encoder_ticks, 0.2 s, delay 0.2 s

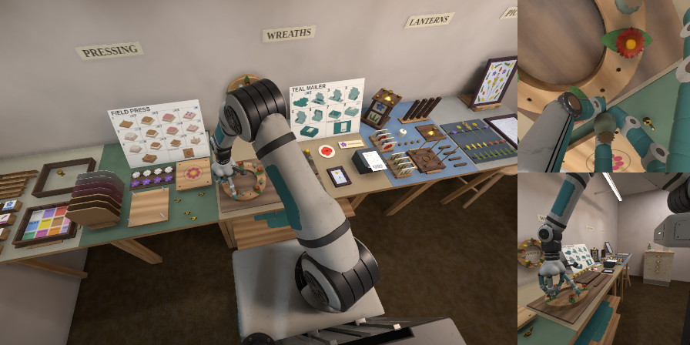R joints -22 53 96 7 31 -74, 571 228 83, 0 7 -100, 1 100 7, 5, tips 0 -10 146, 105 -34 136, 7 9 146, -7 8 146, -106 -34 136. Torso joints 858. Base. Camera 13 175 942, 55 -11 -83, -19 -98 0
1795,2646,3135,2132,2395,1211,5,0,-10,146,105,-34,136,7,9,146,-7,8,146,-106,-34,136,858,0,0,2048

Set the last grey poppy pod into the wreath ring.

1794,2669,3126,2135,2382,1208,3,0,-10,146,105,-34,136,5,8,145,-6,8,146,-109,-35,133,858,0,0,2048
